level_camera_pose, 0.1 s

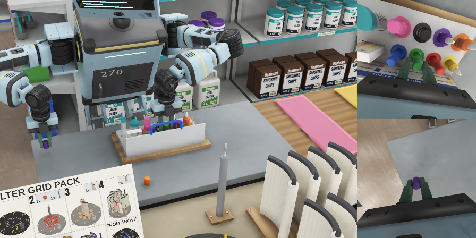R -487 1098 1476, -1 100 -1, 94 1 35, 20. L -28 1057 1542, 0 100 0, 94 0 34, 31. Base. Camera 1142, 1 55 83, 100 -2 0
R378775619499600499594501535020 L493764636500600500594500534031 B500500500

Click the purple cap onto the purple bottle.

R387769622499600500594501535014
